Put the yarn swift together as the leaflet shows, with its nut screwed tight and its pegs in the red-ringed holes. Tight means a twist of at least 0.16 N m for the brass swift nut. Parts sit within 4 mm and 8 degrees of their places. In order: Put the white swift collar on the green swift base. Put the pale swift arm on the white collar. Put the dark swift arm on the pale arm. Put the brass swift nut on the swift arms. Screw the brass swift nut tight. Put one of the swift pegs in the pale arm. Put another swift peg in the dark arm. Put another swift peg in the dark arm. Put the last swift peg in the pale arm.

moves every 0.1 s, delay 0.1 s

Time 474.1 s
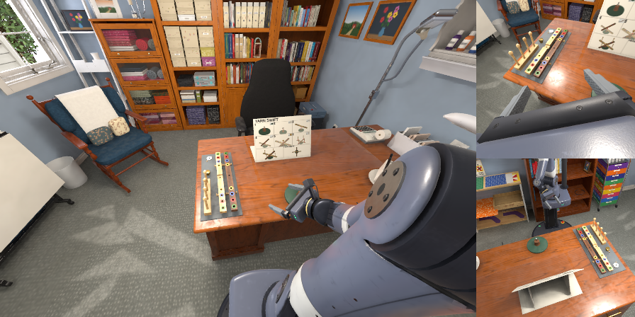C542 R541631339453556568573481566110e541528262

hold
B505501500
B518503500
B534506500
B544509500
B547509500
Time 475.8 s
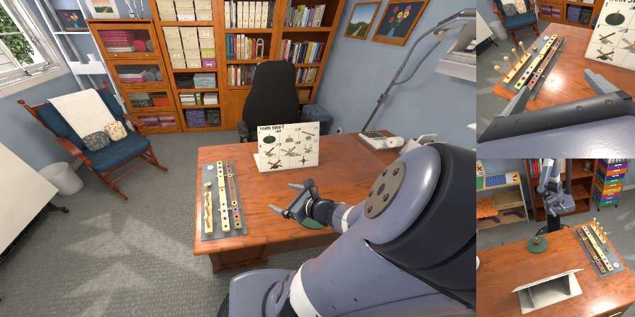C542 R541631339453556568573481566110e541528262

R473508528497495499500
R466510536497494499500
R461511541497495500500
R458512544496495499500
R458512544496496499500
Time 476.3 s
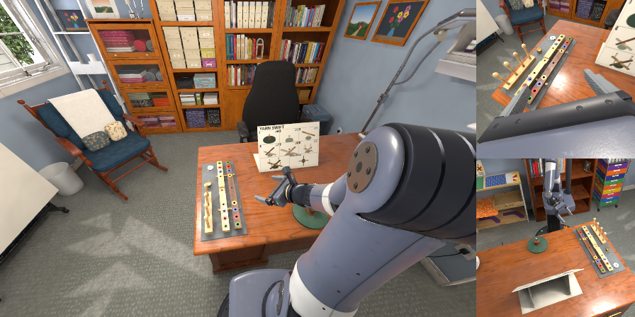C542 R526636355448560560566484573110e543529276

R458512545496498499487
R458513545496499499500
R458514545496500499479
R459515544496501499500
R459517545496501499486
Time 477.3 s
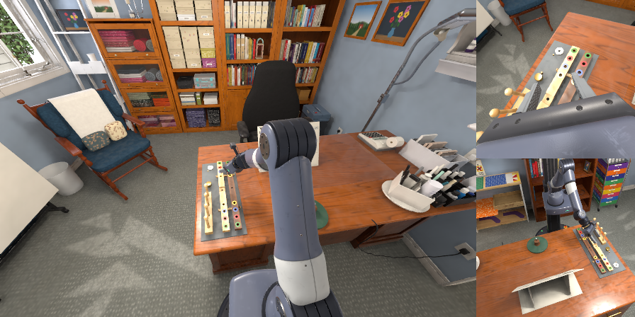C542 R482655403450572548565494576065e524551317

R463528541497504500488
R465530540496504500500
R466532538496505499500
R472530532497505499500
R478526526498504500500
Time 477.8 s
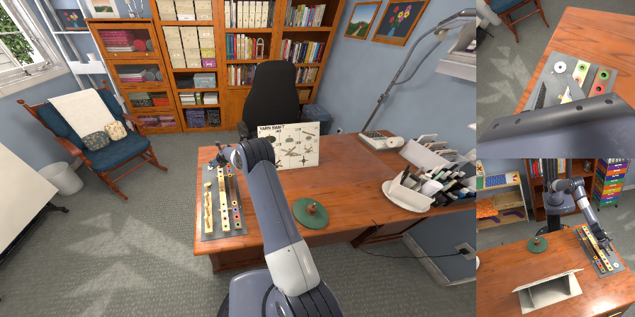C542 R462672425456577546570498571044e510576333

R486519518498503500500
R493511510
R498504505
hold
hold
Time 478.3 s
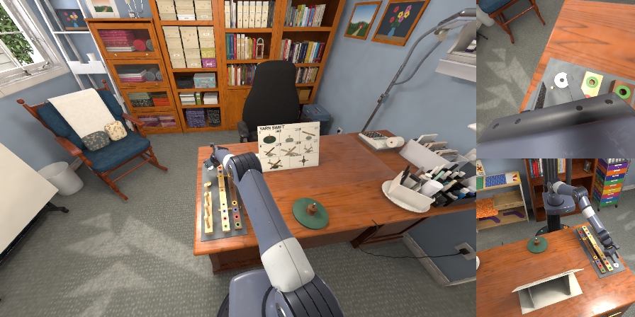C542 R455681434458579545573500568044e506592339

R501499499
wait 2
R501498499
R502498498
hold
R501498499
hold
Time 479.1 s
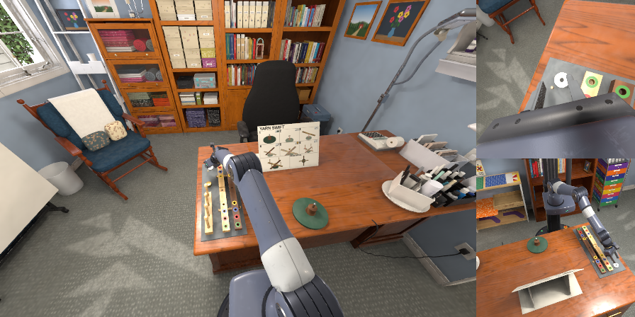C542 R455681434458579545573500568044e506592338

hold
R501508505
R501518509500501500500
R500524509
R499519508
R499513505500500500500
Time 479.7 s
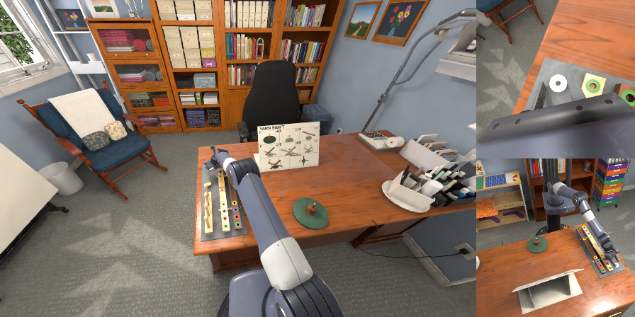C542 R455689437459579545574500567044e505600340

R499507502
hold
hold
R501499499500500500460
R501499499500500500460
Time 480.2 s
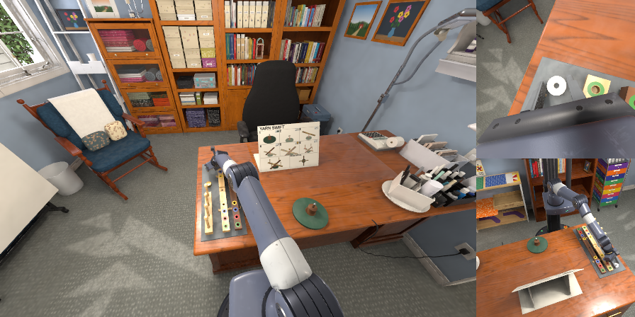C542 R454692438459579545574500567044e505606341

R501499499500500500460
R501499499500500501490
R501499499500500501490
R501499499500500500490
hold
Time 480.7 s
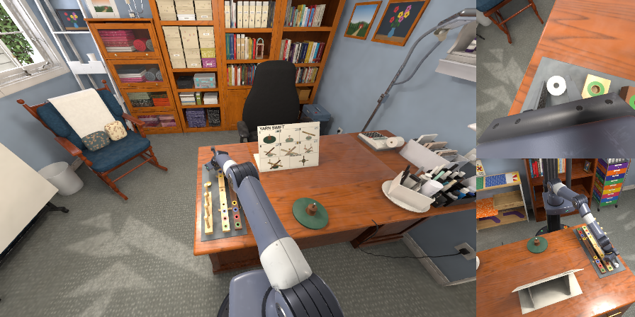C542 R454692438458579545574500567037e505606342

hold
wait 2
R501487499
R503474498
R513462492500499500500
R526460483
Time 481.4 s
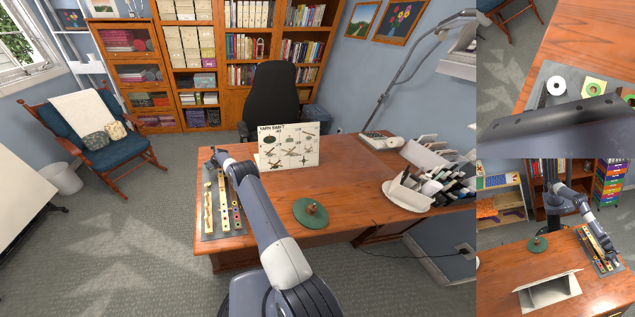C542 R454687438459579545574500568037e505602341

R541468474
R550482467
R556489465500502500500
R558491463
R558492463499502499500
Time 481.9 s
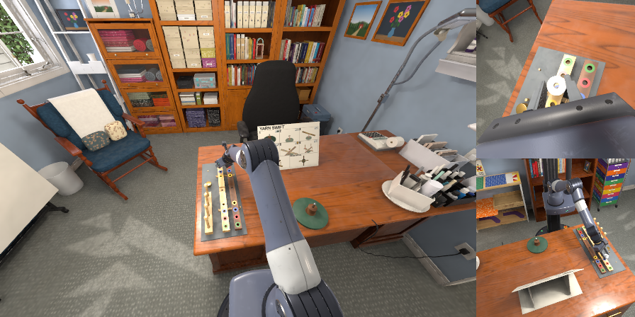C542 R476673424458579546574500567037e517573334

R557492464499503499500
R556492464500504500500
R557493464500504500500
R557492464500504500500
R557492464499505500500
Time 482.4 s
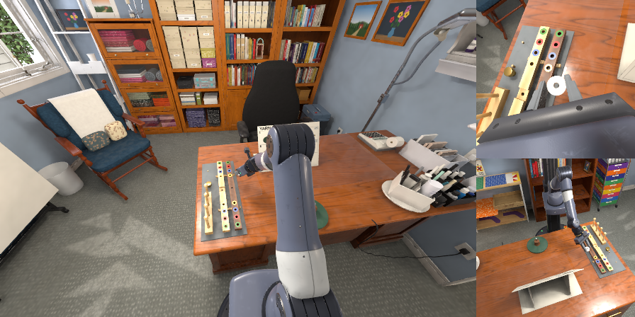C542 R506669405461579548578500563037e532556324

R558492463499506500500
R558493464500507499500
R557493464500508499500
R557493464500508500500
R558494464499509500500
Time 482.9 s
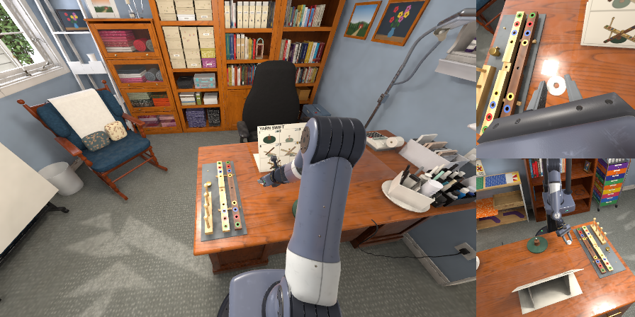C542 R536664385467579552585500553037e547545311

R559496465499510500500
R559498464500511500500
R558499464500512499500
R559501464500513499500
R558504465499512500500
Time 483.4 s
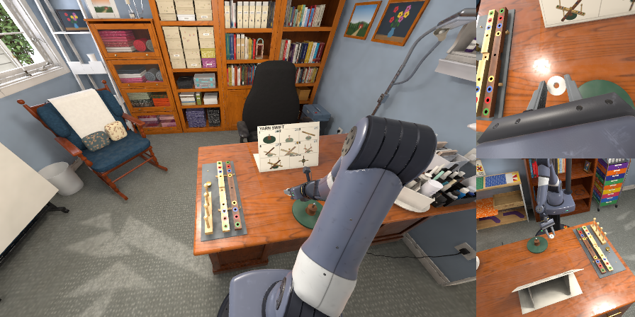C542 R567662366477579557593501536037e561540298

R553507468499512500500
R544507473500510499500
R531506481500507499500
R519504489499505500500
R509502496
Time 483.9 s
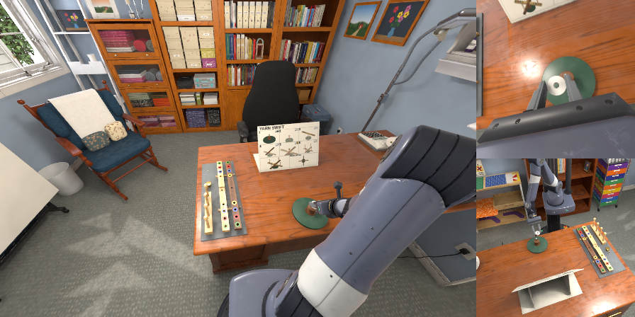C542 R591665350488579561598501518037e572541291

hold
hold
R500500499
R500500501
R501502509
R502503518
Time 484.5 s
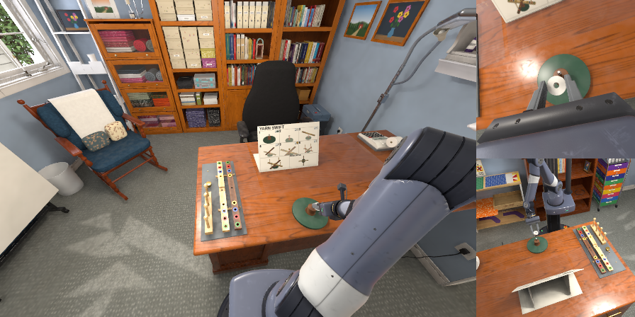C542 R593665349490579560599501515037e573541291

R503504520
R502505516
R501506508501500500500
R500505503
R500506500
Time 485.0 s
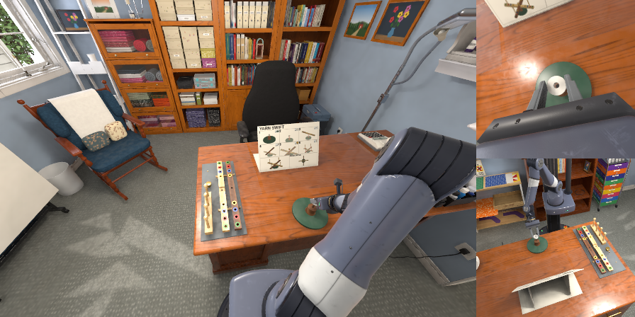C542 R595668357490579560599501516037e575545296

R500507499
R500508499
R499507499
R499504500
hold
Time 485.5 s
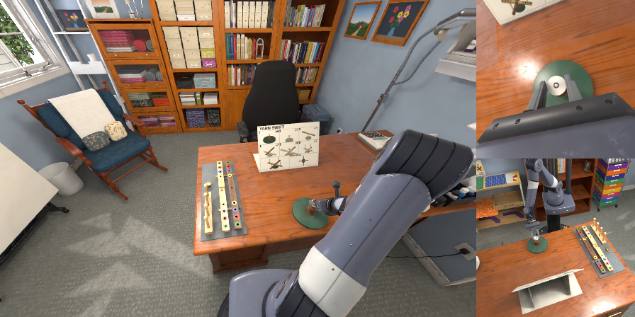C542 R594672357490579561599501516037e577547299

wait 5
R499500500
hold
hold
hold
R500506499
R500512499
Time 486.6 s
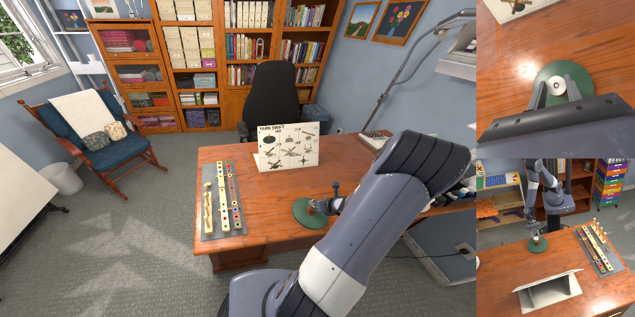C542 R594673358490579561599501516037e577548299

R499514500
R499511500
R500508499
R500505500
R500503500
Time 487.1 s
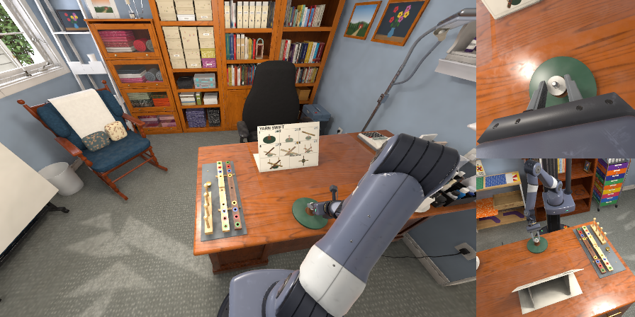C542 R594679357490579561599501516037e581552302

hold
hold
R500501500500500500511
hold
hold
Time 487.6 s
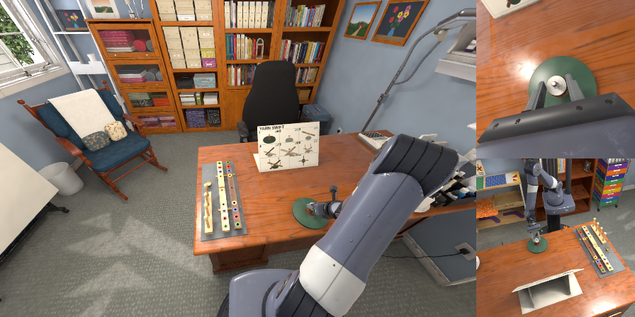C542 R594679357490579561599501516046e581552303

hold
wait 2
R499488499
R497476500
R486468502499500500500
R472468505498500500500
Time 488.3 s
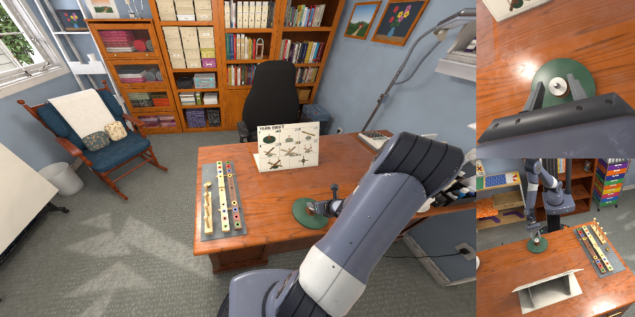C542 R594674358490579561599501515048e578549300

R455479508497500499500
R443494511496499499500
R436503512496498499500
R436506512496498500500
R438506511497498500500
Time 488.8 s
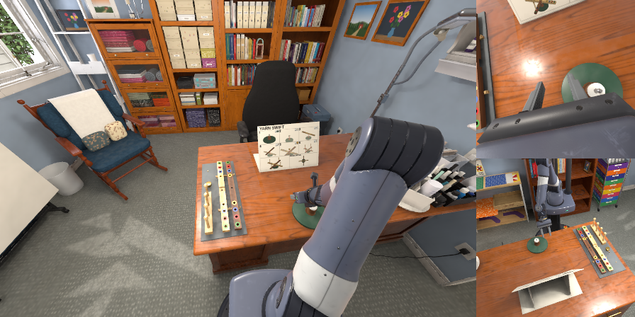C542 R569666363491583556599500517048e559540299

R437506511497498500500
R437505511497498500500
R436505512498498500500
R437506511498498500500
R438506511
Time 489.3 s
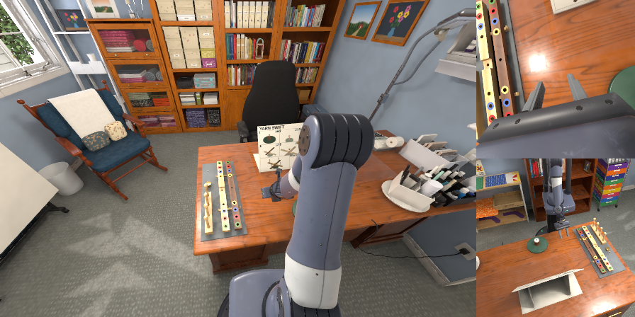C542 R535670369490586550598500520048e539541306

R438506512
R440507511500500500500
R453507509501501500500
R466506507503501501500
R474505506504501502500
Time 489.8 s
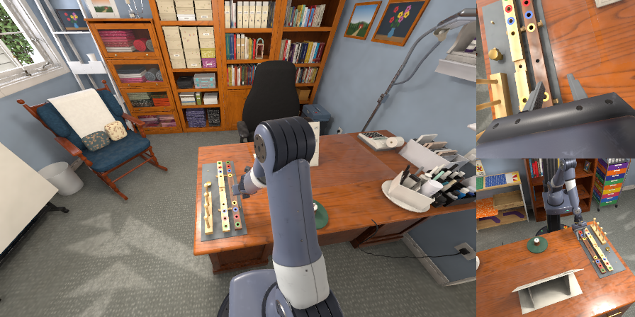C542 R504674376491587549598499520048e521547311

R474505506504501501500
R470508506504501501500
R465511508504502501500
R468512507503503501500
R478509504502502501500
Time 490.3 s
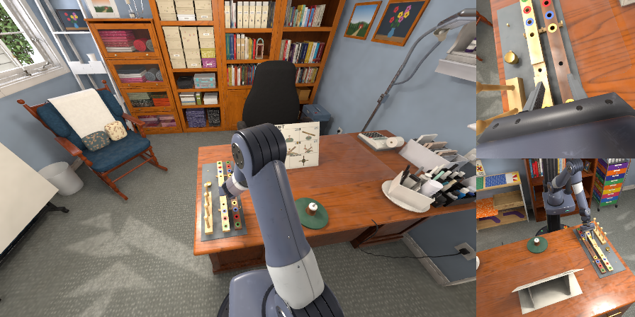C542 R488678380491583555598499518048e509553314

R489505502501501501500
hold
R500499500
hold
hold
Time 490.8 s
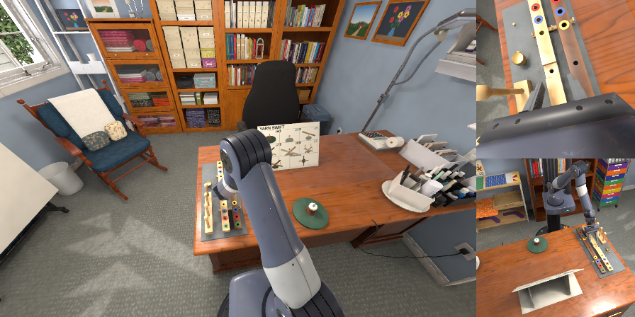C542 R481682381492582556599499515048e504557315

R497508499
R494517499500499500497
R496519499
R499516499500500501500
R500511499
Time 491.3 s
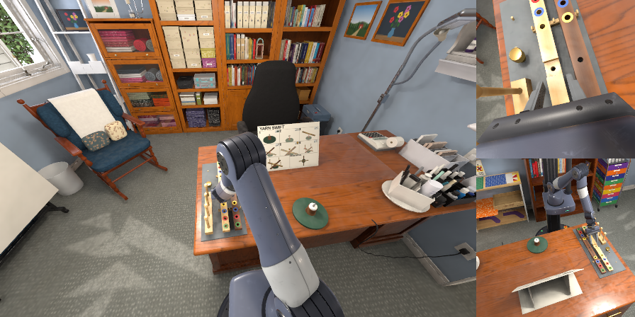C542 R480687381492582556599499516045e502561318

R501505500
hold
R501499499
hold
R501499499501501500460
